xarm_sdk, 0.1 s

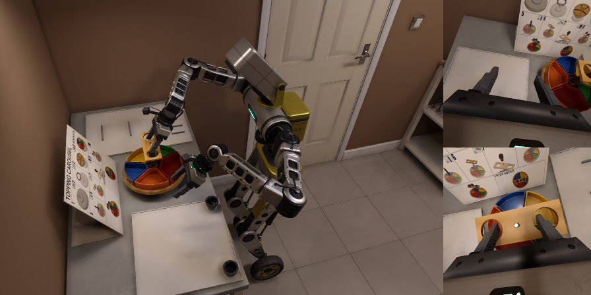R 554 1 210, 53 1 -85, 2 -100 0, 76. L 495 283 238, 72 -5 -69, -8 -100 0, 76. Base. Camera 579 1116 1188, -21 -71 -68, -97 26 3
right.set_servo_cartesian([554.3, 0.9, 209.9, -179.8, -32.1, 1.2])
right.set_gripper_position(591)
left.set_servo_cartesian([494.7, 282.8, 237.6, -179.9, -46.0, -4.4])
left.set_gripper_position(587)
base.move(0.0, 0.0, 0.0)

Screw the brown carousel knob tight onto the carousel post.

right.set_servo_cartesian([554.3, 0.9, 212.5, -179.8, -32.0, 1.2])
left.set_servo_cartesian([495.0, 282.5, 237.5, -180.0, -46.0, -4.4])
